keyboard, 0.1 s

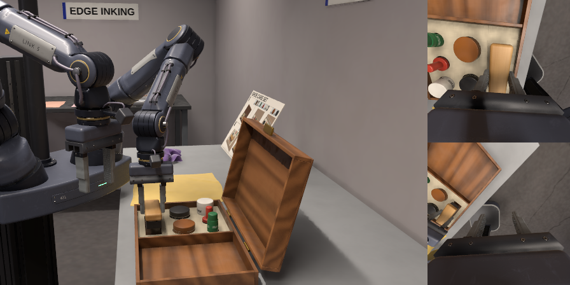R -234 293 861, 0 100 0, -49 0 -87, 59. L -157 447 1103, 2 100 -7, -98 1 -18, 41. Base. Camera 1366, 0 24 97, 100 -1 0

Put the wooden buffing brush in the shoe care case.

L> f2 x10
